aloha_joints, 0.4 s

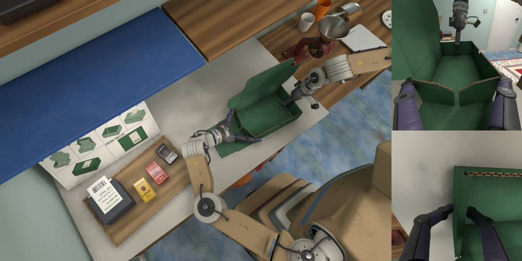R joints 116 19 -110 95 -66 13 83, 458 -146 877, 15 12 -98, 10 99 13, 5, tips 0 -13 145, 0 9 146. L joints 74 29 -71 60 -54 50 124, 479 63 902, -10 -96 -24, -99 11 0, 126, tips 0 83 142, 0 -88 140. Torso joints 397. Base. Camera 249 485 1874, 31 -22 -93, -57 -82 0
[1.283, 0.502, -1.240, 1.049, -0.946, 0.874, 2.157, 1.00, 0.000, 0.083, 0.142, 0.000, -0.088, 0.140, 2.026, 0.336, -1.929, 1.655, -1.159, 0.231, 1.451, 0.04, 0.000, -0.013, 0.145, 0.000, 0.009, 0.146, 0.397, 0.000, 0.000, 0.000]

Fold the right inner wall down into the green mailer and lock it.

[1.291, 0.522, -1.258, 1.048, -0.938, 0.896, 2.156, 1.00, 0.000, 0.076, 0.146, 0.000, -0.083, 0.143, 2.023, 0.333, -1.928, 1.655, -1.155, 0.229, 1.452, 0.00, 0.000, 0.012, 0.131, 0.000, -0.022, 0.127, 0.397, 0.000, 0.000, 0.000]
